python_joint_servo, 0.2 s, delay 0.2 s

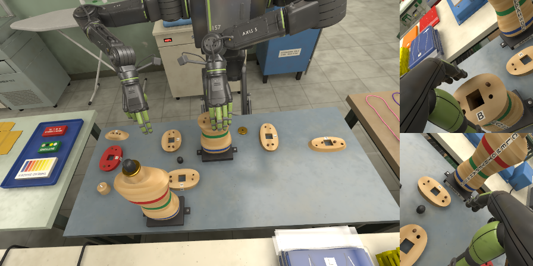R joints 97 86 -105 126 63 -53 38, 416 -333 212, -1 -2 -100, 98 18 -1, 96, tips 16 -13 123, 24 106 124, 6 107 125, -10 40 66, -21 39 60. L joints 101 3 -105 103 60 -81 108, 445 -84 228, 2 -2 -100, -100 -2 -2, 96, tips 15 10 123, 21 -100 126, 3 -104 125, -13 -105 122, -28 -103 103. Torso joints 448. Base. Camera 917 -83 738, -62 -8 -78, 1 99 -11
right.servo_j([1.699, 1.503, -1.839, 2.206, 1.100, -0.931, 0.668])
right.gripper.move(0.096)
right.move_thumb(0.016, -0.013, 0.123)
right.move_index(0.024, 0.106, 0.124)
right.move_middle(0.006, 0.107, 0.125)
right.move_ring(-0.010, 0.040, 0.066)
right.move_little(-0.021, 0.039, 0.060)
left.servo_j([1.768, 0.055, -1.836, 1.806, 1.043, -1.418, 1.884])
left.gripper.move(0.096)
left.move_thumb(0.015, 0.010, 0.123)
left.move_index(0.021, -0.100, 0.126)
left.move_middle(0.003, -0.104, 0.125)
left.move_ring(-0.013, -0.105, 0.122)
left.move_little(-0.028, -0.103, 0.103)
torso.move(0.448)
base.move(0.000, 0.000, 0.000)

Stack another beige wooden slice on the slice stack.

right.servo_j([1.579, 1.386, -1.879, 2.315, 0.710, -1.169, 1.363])
right.move_thumb(0.015, -0.013, 0.123)
right.move_index(0.024, 0.107, 0.124)
right.move_middle(0.007, 0.107, 0.125)
left.servo_j([1.839, 0.338, -1.838, 2.038, 1.047, -1.364, 1.768])
left.move_index(0.021, -0.103, 0.125)
left.move_middle(0.004, -0.105, 0.125)
